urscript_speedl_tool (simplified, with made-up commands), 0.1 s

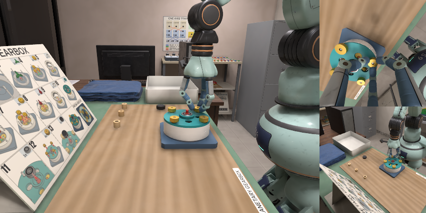R 118 196 605, 0 100 0, 100 0 -2, 19, tips 0 -17 146, 15 9 146, -15 9 145. Base. Camera 288, 0 31 95, 100 -1 0

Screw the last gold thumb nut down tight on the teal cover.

speedl(in_tool([0.000, -0.001, 0.008, 0.00, 0.01, 2.13]), a=5)
rq_move(249)
set_thumb([0.000, 0.000, 0.000])
set_index([0.000, 0.000, 0.000])
set_middle([0.000, 0.000, 0.000])
set_base([0.000, 0.000, 0.00])
